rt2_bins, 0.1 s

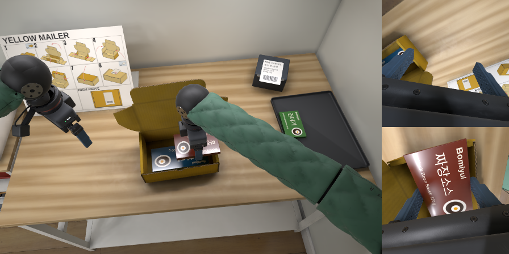R 679 -415 109, -1 0 -100, -100 8 1, 84. L 724 -90 243, 0 0 -100, 75 66 0, 110. Base. Camera 298 -343 832, 52 -8 -85, -22 -97 -4

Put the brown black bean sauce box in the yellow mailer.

0 130 139 127 128 128 128 80 128 128 128 128 128 128 1 128 128 128
